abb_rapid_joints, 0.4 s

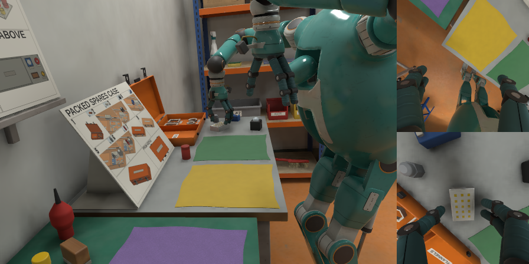R joints 67 82 -69 122 81 -74 -72, 378 -298 43, 0 0 -100, -64 77 0, 66, tips 0 -42 146, 12 41 146, -12 41 146. L joints 83 86 -47 126 -72 99 -8, 356 269 250, -1 0 -100, 33 -94 0, 126, tips 0 75 145, 12 -74 147, -12 -74 147. Torso joints 464. Base. Camera 601 974 400, -9 -95 -30, -99 13 -9
T_ROB_R: MoveAbsJ [67.1,81.8,-68.5,122.2,80.7,-74.3,-72.1], vmax, fine, tool0;
T_ROB_R: g_MoveTo 66.1;
T_ROB_R: Set_thumb [0.0,-42.2,145.6];
T_ROB_R: Set_index [11.5,41.0,146.3];
T_ROB_R: Set_middle [-11.5,41.0,146.3];
T_ROB_L: MoveAbsJ [82.9,86.1,-47.0,126.3,-72.0,99.2,-7.7], vmax, fine, tool0;
T_ROB_L: g_MoveTo 126.1;
T_ROB_L: Set_thumb [0.0,75.1,145.4];
T_ROB_L: Set_index [11.5,-74.1,146.5];
T_ROB_L: Set_middle [-11.5,-74.1,146.5];
Set_torso [464.1];
Set_base [0.0,0.0,0.0];

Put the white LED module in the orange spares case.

T_ROB_R: MoveAbsJ [65.4,80.4,-69.5,121.0,78.2,-72.8,-71.9], vmax, fine, tool0;
T_ROB_R: g_MoveTo 56.7;
T_ROB_R: Set_thumb [0.0,-38.6,145.1];
T_ROB_R: Set_index [11.5,38.0,146.4];
T_ROB_R: Set_middle [-11.5,38.0,146.4];
